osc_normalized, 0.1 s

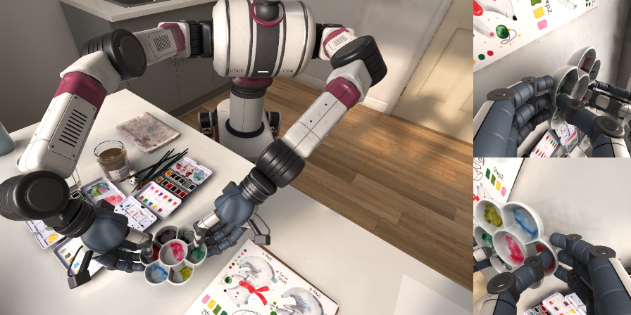R 792 -324 56, -1 50 -86, 1 -86 -50, 5, tips 0 -8 145, 23 7 147, 0 14 147, -23 7 147. L 781 -199 69, 24 -63 -73, 26 -68 68, 2, tips 0 13 144, 23 -7 146, 0 -6 146, -23 -8 146. Camera 1052 -182 567, -72 11 -68, 10 99 5

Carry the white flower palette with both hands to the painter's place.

[-0.002, -0.001, 0.019, -0.026, -0.001, 0.000, 1.00, 0.000, 0.044, -0.022, 0.000, -0.021, -0.014, 0.000, -0.023, -0.010, 0.000, -0.021, -0.014, 0.000, 0.000, 0.000, 0.000, 0.000, 0.000, 1.00, 0.000, 0.000, 0.000, 0.000, 0.000, 0.000, 0.000, 0.000, 0.000, 0.000, 0.000, 0.000]
